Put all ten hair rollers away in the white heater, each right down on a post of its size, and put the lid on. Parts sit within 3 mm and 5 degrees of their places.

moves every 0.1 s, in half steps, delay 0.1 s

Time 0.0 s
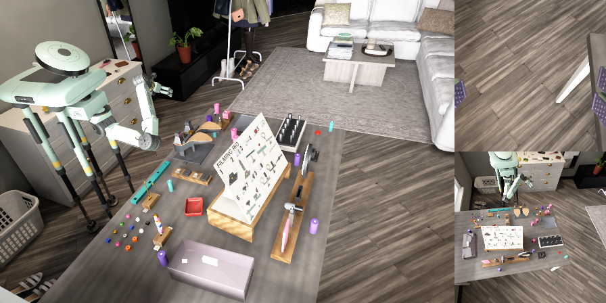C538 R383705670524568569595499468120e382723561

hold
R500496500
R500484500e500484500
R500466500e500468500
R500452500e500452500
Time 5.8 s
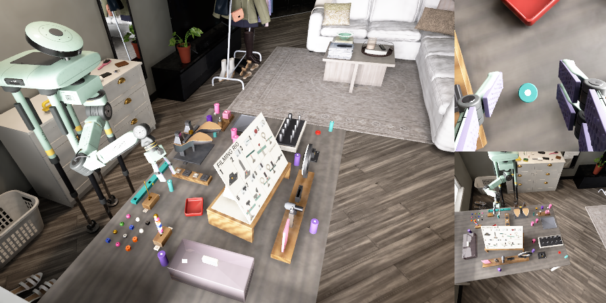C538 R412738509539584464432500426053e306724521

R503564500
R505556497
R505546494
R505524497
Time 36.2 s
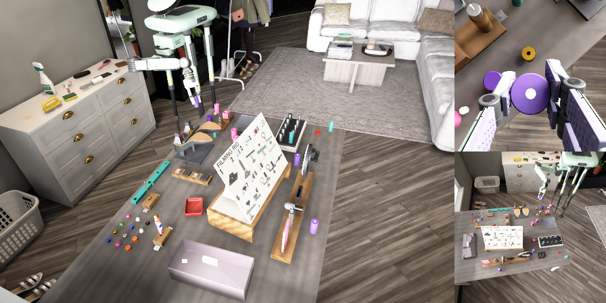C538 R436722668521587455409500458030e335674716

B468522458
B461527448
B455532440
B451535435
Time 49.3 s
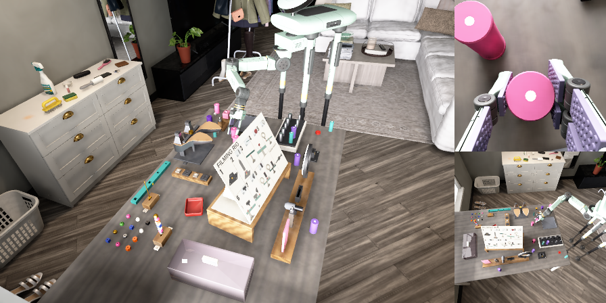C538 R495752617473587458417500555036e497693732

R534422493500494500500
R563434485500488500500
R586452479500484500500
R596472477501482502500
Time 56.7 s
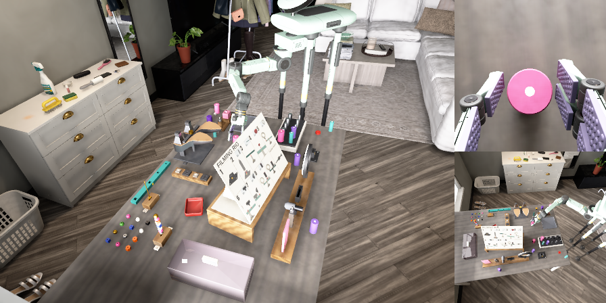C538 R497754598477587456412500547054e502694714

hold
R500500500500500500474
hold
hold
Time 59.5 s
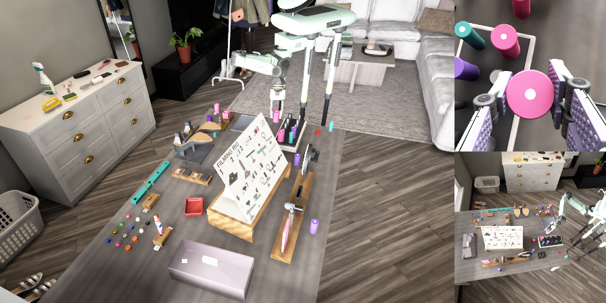C538 R561723612490587451402499519036e508673711

R552508512502492499500
R529506507
hold
hold
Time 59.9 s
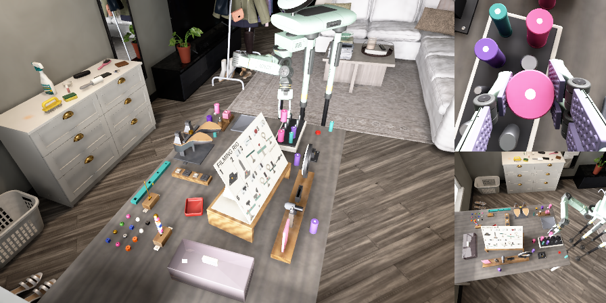C538 R571725614492587451401500515036e510673707

R500500500
R499502496
R497504475
R496508452
R494516446
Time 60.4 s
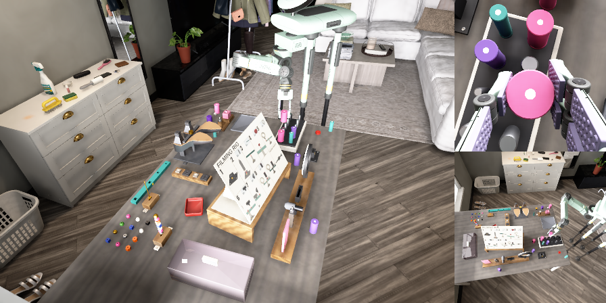C538 R571725612493587451401500514036e511673706

R495524457
R497534478497500500500
R499544491
R499552498
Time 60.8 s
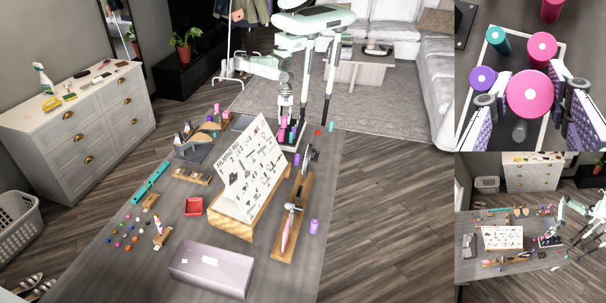C538 R570730603493587451401500514036e513677700

R500554500
R500552500
R500544500
R500528500
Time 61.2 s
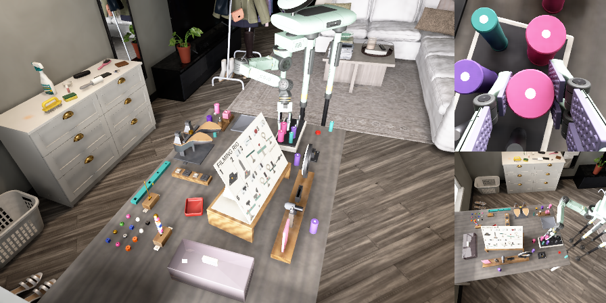C538 R569741603493587451401500514036e512682699

R500510500
hold
hold
R500504500502500499510
R500504500500500500508
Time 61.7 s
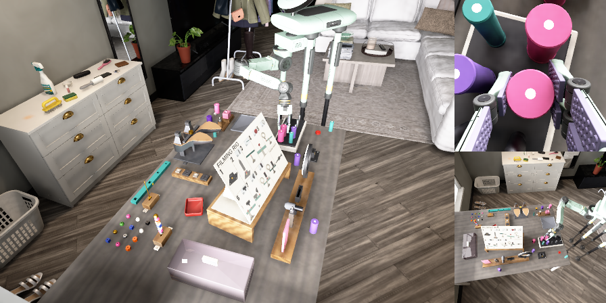C538 R569744603493587450401500514036e512683699

hold
hold
hold
hold
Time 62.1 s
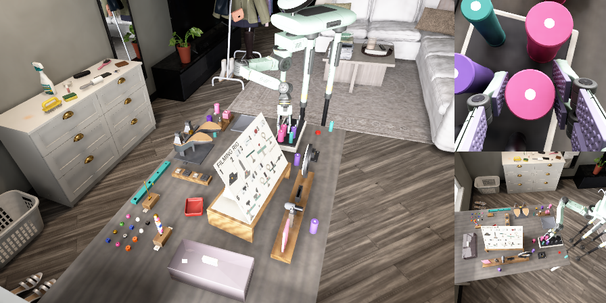C538 R569745603493587450401500514044e512684699

R500486500
R500462500
R497432500
R494414502
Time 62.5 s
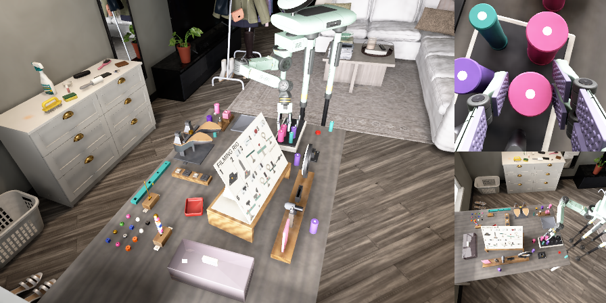C538 R569739603493587450401500514044e512682699

R473420507502504499516
R437448515502510499500
R407476521502516499500
R392494524502518499500
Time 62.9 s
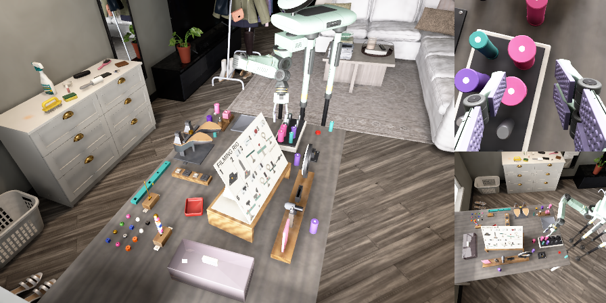C538 R561725605491587451402500519053e511675704

R395502525502518499500
R394502526503518500500e472512554
R394502526503518500500
R391502525503518500500
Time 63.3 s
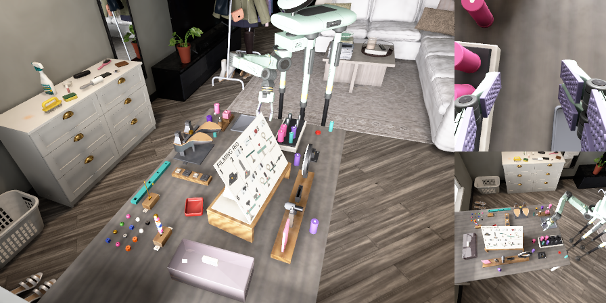C538 R539725611485588454405501532060e504676717

R394504526502518499500
R396502526502518499500
R394504526502518499500
R394506526501518502500
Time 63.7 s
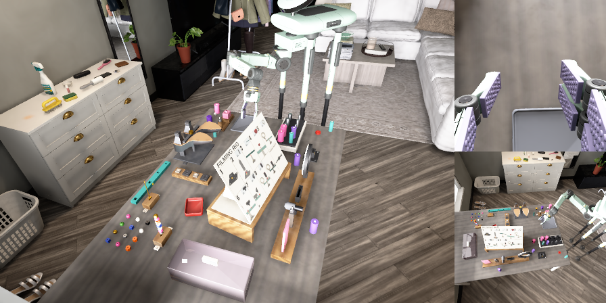C538 R516726616480588458410501544060e500678727

R395512525501518502500
R395516525503518500500
R398520525502518499500
R396526526502520499500
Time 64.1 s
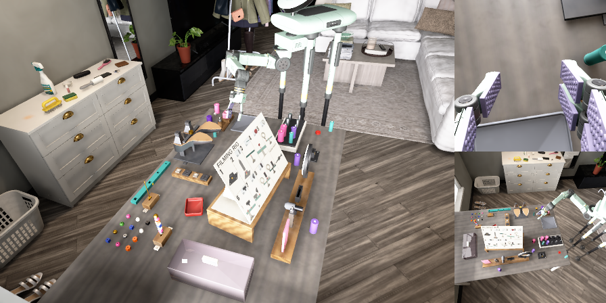C538 R494728622476589462416500555060e498680734

R400528524500518500500
R406530522501518502500
R422530521501514502500
R442524514501510502500
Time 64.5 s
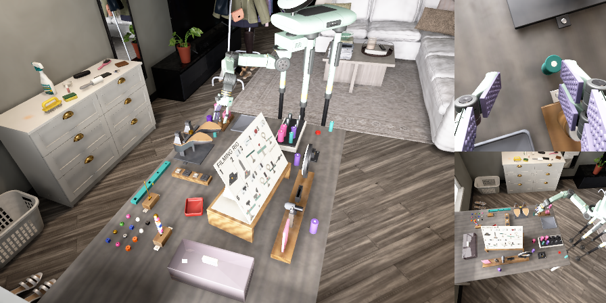C538 R474734627471589466424500565060e497684738

R461518510500508500500
R483508504
hold
hold
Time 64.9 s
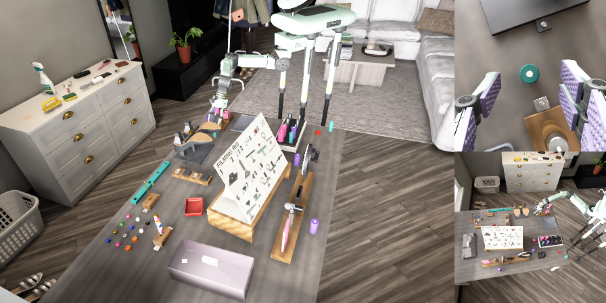C538 R467738629470590467427501568060e497686739

hold
R495524493501500502481
R489550488
R489566484
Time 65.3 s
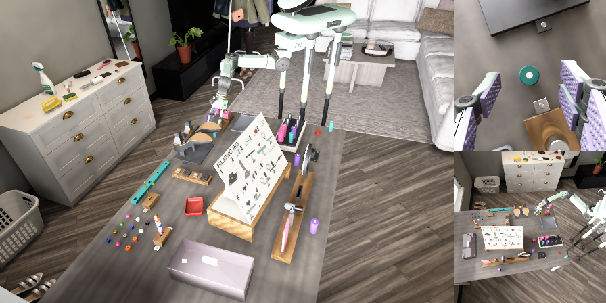C538 R466740628469590468427500568058e497686738

R488562486
R490552490
R491544491
R495526493
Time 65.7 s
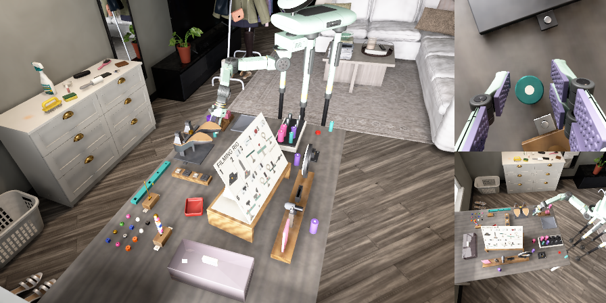C538 R464753625469590468427500568041e497693735

hold
hold
R501498502500500500474
hold
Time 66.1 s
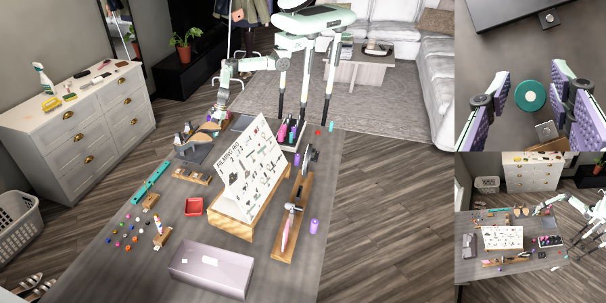C538 R464755625469589468427500568041e497695734

hold
hold
hold
hold
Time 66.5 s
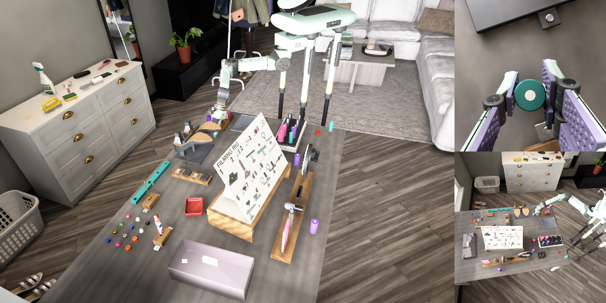C538 R464755625469590468427500568024e497695734

hold
hold
hold
R500500500500500500490
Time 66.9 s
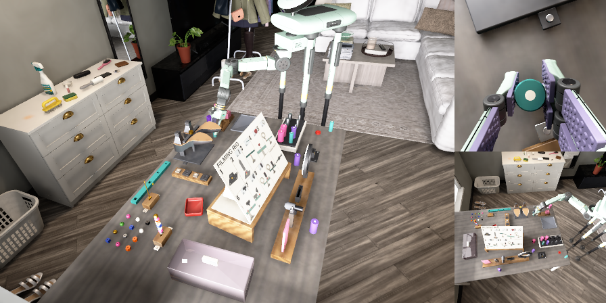C538 R464755625469590468427500568023e497695734

hold
hold
hold
hold
R500474500
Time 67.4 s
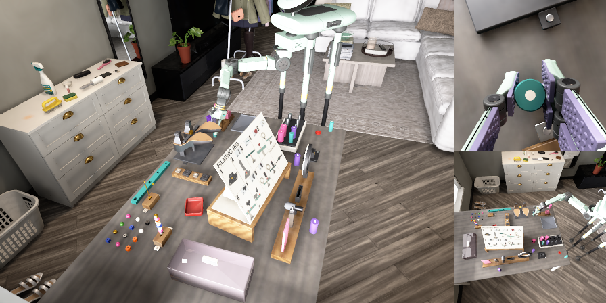C538 R464755625469590468427500568023e497695734

R504448499
R530434498500494500500
R563442495500488500500
R587454492500484500500
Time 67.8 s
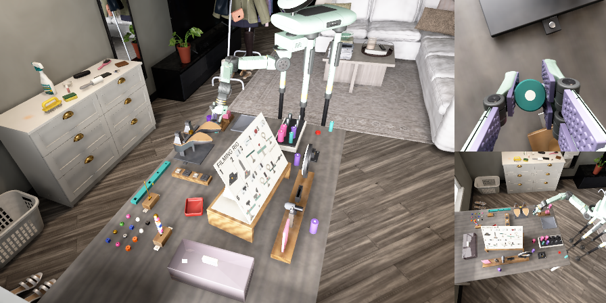C538 R468745625470589467425500566023e497690735

R599466492502482499500
R607474493502480499500
R607476493500480497500
R609474492499480498500
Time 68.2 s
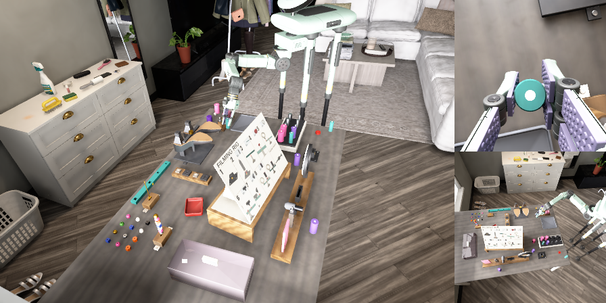C538 R489738623475589463417499556023e497685736

R607476493500482500500
R606476491502482499500
R606474491502480499500
R609474492502480499500
